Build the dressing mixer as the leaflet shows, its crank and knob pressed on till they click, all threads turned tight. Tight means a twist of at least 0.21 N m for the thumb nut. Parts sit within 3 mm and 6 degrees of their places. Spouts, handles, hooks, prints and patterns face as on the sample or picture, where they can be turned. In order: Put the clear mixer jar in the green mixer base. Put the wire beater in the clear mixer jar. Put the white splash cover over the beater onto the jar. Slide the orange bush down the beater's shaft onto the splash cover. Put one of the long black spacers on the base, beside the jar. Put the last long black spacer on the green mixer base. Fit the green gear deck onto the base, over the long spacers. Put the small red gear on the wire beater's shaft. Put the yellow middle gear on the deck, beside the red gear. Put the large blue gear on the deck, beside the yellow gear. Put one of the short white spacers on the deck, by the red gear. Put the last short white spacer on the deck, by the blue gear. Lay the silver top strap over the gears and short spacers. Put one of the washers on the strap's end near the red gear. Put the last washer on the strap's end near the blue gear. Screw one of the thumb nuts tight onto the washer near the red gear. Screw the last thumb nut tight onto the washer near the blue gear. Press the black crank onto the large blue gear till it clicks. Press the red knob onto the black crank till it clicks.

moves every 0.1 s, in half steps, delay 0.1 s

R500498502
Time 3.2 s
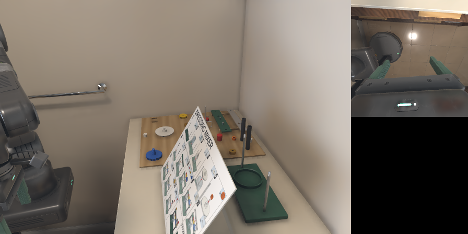C526 R404613353500600500523500403110e365524432

R500494502
R500484502e500484500
R500468502e500466500
R500456502e500458500
R500448502e498458502
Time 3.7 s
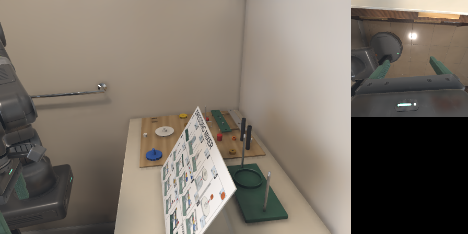C526 R404606353500600500523500403110e365518432

R500450502e498458502
R499456504e500458500
R500458502e500458500
R500458502e500458500
R500458502e500458500
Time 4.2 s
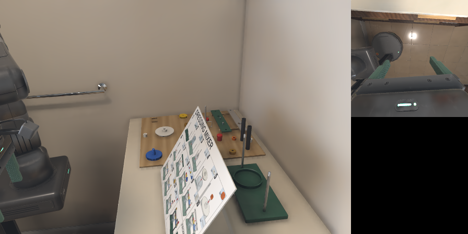C526 R404595353500600500523500403110e365508432

R500458502e500458500
R500464502e502460498
R500478502e503466496
hold
hold
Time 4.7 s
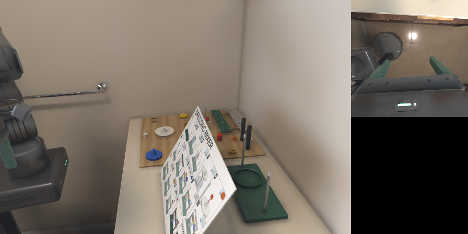C526 R404586353500600500523500403110e365497432

hold
hold
hold
R506498511
R517496521500502500500
R532494538
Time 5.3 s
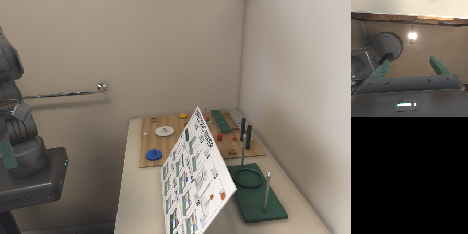C526 R405586354500600500523500403110e365497432

R547492555500504500500
R559490569500506500500
R566490577500506500500
R567490579500504500500
R567490579500504498500
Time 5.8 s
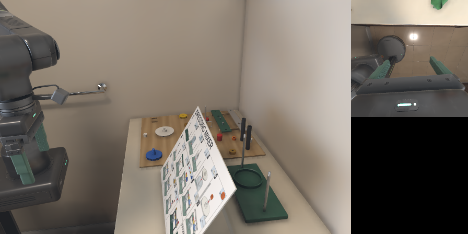C526 R418585369500600500519500402110e365496439

R567490579500506498500
R567490579500506500500
R569490579502506500500
R569490579502506498500
R567490579500506498500
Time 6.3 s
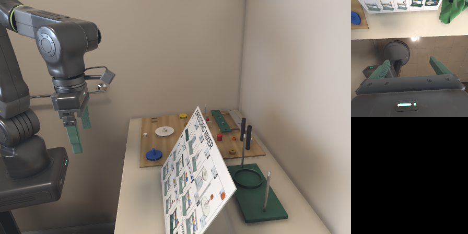C526 R439582393499600500513500401110e368496444

R567490579500506500500
R568490577502506500500
R568490577502504498500
R567490579500504498500
R567490579500506498500
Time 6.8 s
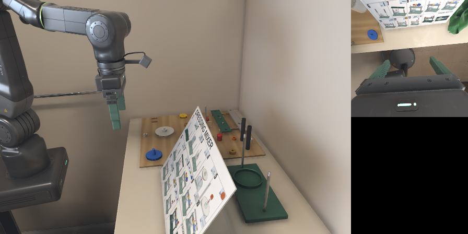C526 R456580412499600500508500400110e374497447

R568490577500506498500
R568490577500506500500
R565490578502506500500
R566490577502506498500
R566490577500506498500
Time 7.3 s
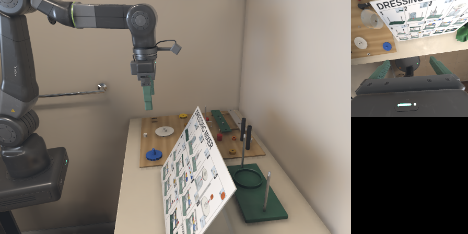C526 R478577436499600500502500400110e390501452

R564490576500504500500
R559490569500504500500
R551492558500504498500
R534494540
R518494524502502498500
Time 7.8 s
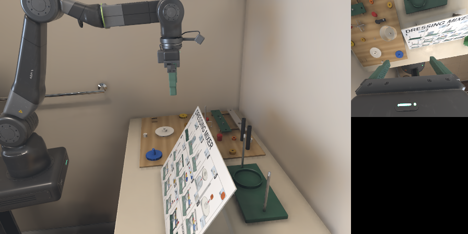C526 R493575453500600499498499400110e401507458

R506496511
hold
R498500500500500500500
hold
hold
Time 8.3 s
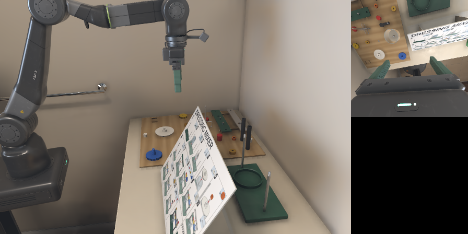C526 R496574456500600500497500400110e403508459

hold
hold
hold
R496496499
R494496499
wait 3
B504499500
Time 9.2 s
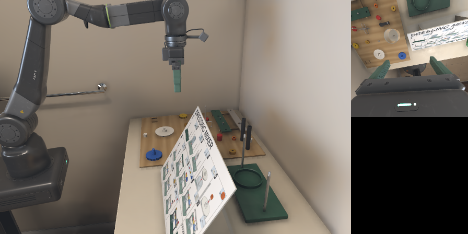C526 R496574456500600500497500400110e403508459

B516497500
B532495500
B544493499
B549492499
B547492500
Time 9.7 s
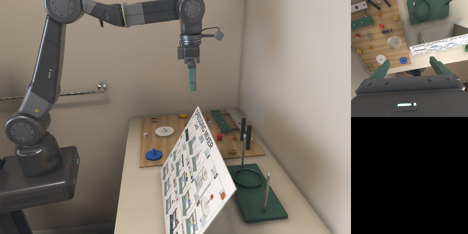C526 R511574457500600500497500400110e415508460

B537494500
B522497500
hold
hold
R496498501
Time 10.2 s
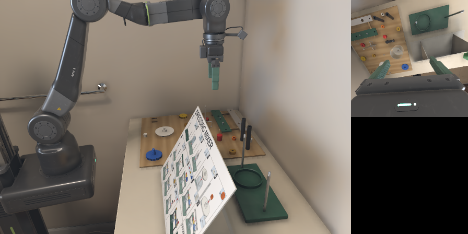C526 R524574458500600500497500400110e431508461

hold
hold
hold
hold
R495490503
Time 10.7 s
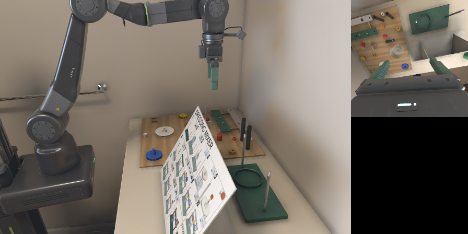C526 R524574458500600500497500400110e432508461

R495484507500498500500
R487496518500494500500
R478514533500490500495
R469534549500486500500
R463550563500482500500
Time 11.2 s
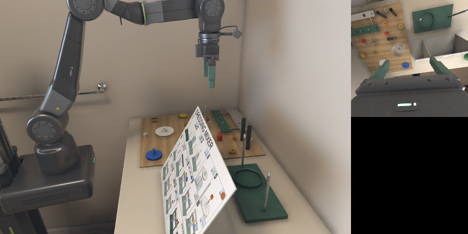C526 R521575463500600500502500400110e430507463

R460560566500480500500
R462566565500480500500
R466578557500484500500
R472588546502488500500
R481594529502492500500
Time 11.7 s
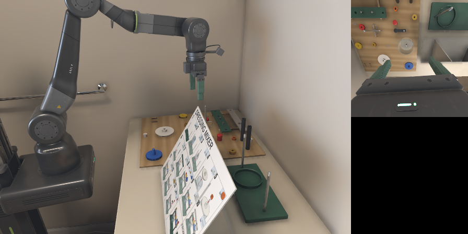C526 R512595480500600499519499402105e425505468

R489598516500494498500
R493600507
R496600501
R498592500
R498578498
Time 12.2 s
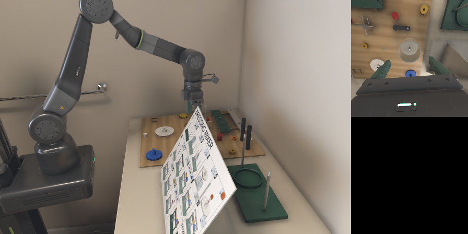C526 R510622484500600500523500403105e433510473

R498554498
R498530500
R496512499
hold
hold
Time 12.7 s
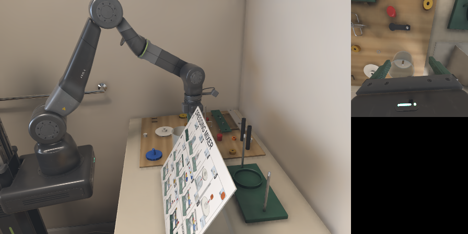C526 R510633484500600500523500403105e439515475

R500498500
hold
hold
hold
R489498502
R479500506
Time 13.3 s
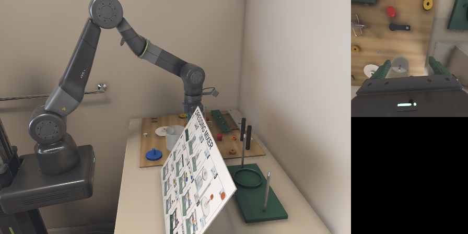C526 R509633484500600500523500403105e439515476

R463500514
R450500520
R437498524
R432500527
R446506521
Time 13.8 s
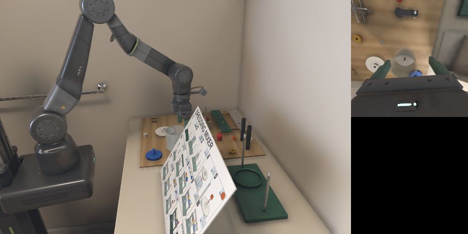C526 R495634490501600500523500403105e430510478

R463516514
R481530507
R491540503
R498534500
R498522498
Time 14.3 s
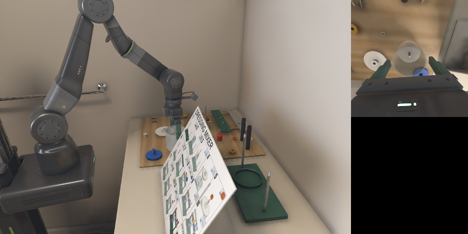C526 R490642492500600500523500403105e432512481

R496510497
hold
R498498500
R500498500500500500481
hold
hold
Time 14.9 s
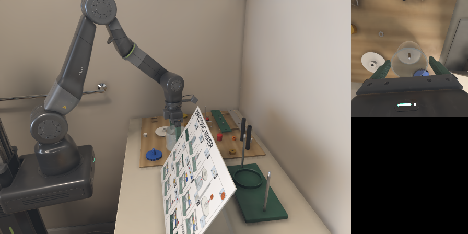C526 R490643492500600500523500403105e433512481

hold
hold
hold
R498496500
R498488500500500500495
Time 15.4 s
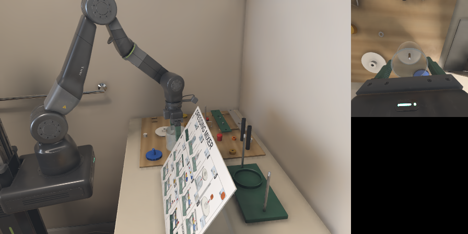C526 R490643492500600500523500403090e433512481

R498472498
R507450495500498500500
R520432489500496500500
R544430479500492500500
R566434471500488500500
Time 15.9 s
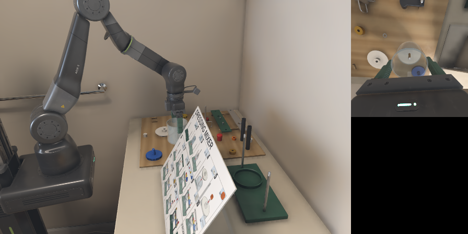C526 R495629490500600500526500403089e428509476

R579440467500486500500
R581442465500484500500
R579444465500484500500
R580444463500484498500
R579446457500484498500
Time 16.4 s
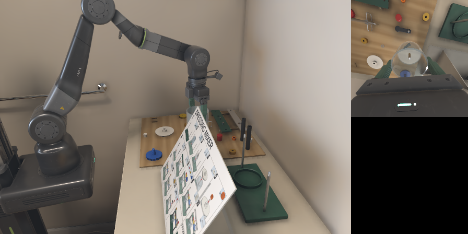C526 R518614480500600500540500408089e436512472

R574448450500484500500
R569454441500484500500
R567458432500484498500
R560464423500484498500
R553470416498484500500
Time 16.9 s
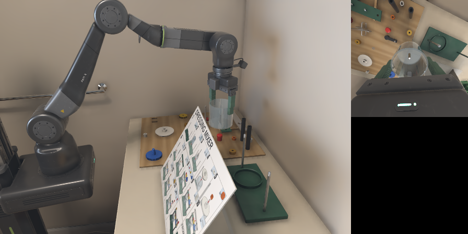C526 R536602465500600500553501415089e446518467

R548476411498486500500
R544480408500486498500
R540482410500486498500
R537484413500486500500
R530498430500488500500
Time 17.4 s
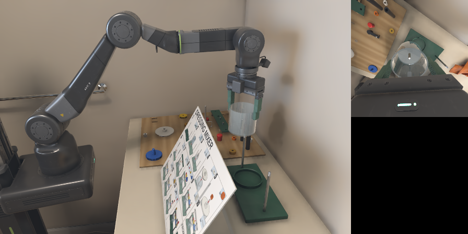C526 R550596438499600500565501424089e459530454

R521514451498492500500
R509520473498496498500
R501520492
R498510500
hold
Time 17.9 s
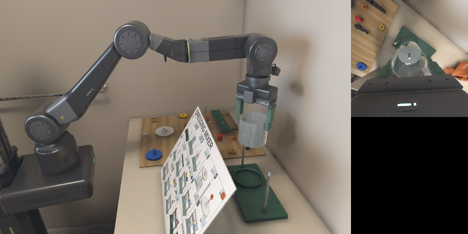C526 R554601431500600500568500427089e463534450

R496498501
hold
hold
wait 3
R497498504
hold
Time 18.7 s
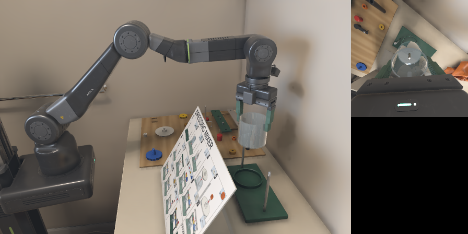C526 R553601431500600500568500427089e463534450

hold
R498496502
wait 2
R498506502
R498520502
R498540502
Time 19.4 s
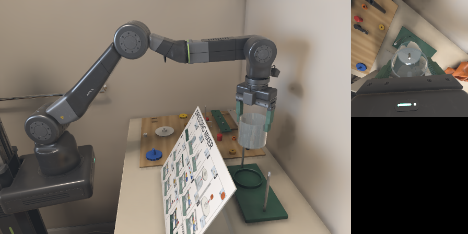C526 R554604431500600500568500427089e463534451

R496558499
R496578499
R498592500
R498592502
R498580502
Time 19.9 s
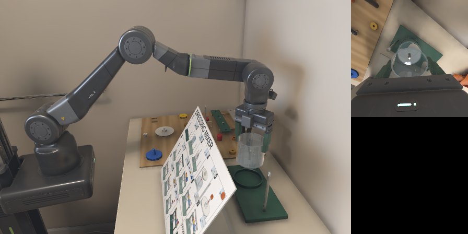C526 R554624431500600500568500427089e466538450

R496562501
R496542501
R498526502
R498516502
R498512502
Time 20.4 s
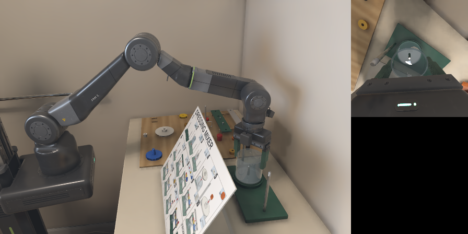C526 R554638431500600500568500427089e469543450

R498512500
R498512500
R498510502
R498504502
hold
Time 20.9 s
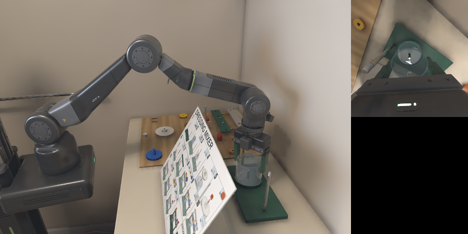C526 R554641431500600500568500427089e471545450

hold
R496500501500500500511
hold
hold
hold
R498492502
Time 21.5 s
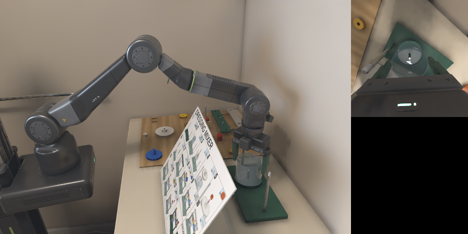C526 R553641431500600500568500427100e471545450

R498480502
R498462502
R498440502
R495422515
R490414535
